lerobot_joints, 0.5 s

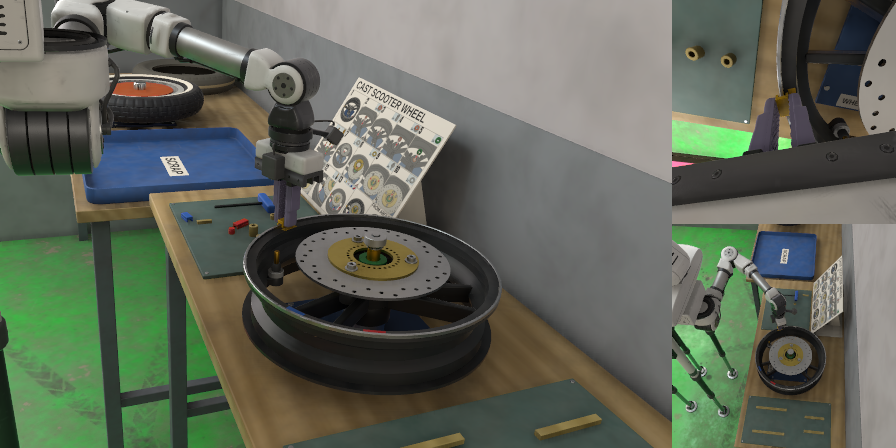R joints -85 104 91 131 80 80 -70, 580 122 121, 0 1 -100, 43 -90 -1, 13. Torso joints 643. Base. Camera 249 -801 541, 38 83 -40, 92 -38 8
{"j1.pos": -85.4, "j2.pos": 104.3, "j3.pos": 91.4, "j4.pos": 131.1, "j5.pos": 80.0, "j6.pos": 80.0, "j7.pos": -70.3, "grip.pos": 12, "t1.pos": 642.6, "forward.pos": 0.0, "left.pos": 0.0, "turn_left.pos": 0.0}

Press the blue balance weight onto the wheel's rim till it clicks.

{"j1.pos": -85.2, "j2.pos": 104.4, "j3.pos": 91.4, "j4.pos": 131.0, "j5.pos": 80.0, "j6.pos": 80.0, "j7.pos": -70.4, "grip.pos": 22, "t1.pos": 642.8, "forward.pos": 0.0, "left.pos": 0.0, "turn_left.pos": 0.0}
